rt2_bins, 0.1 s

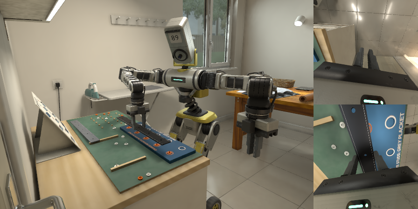R 464 29 889, 0 -1 -100, -99 15 0, 47. L 435 590 931, 0 0 -100, 32 95 0, 14. Base. Camera 1041 791 1245, -66 -71 -25, -72 69 -4

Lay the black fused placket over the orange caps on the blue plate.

0 126 139 122 128 128 128 169 128 128 128 128 128 128 223 128 128 128
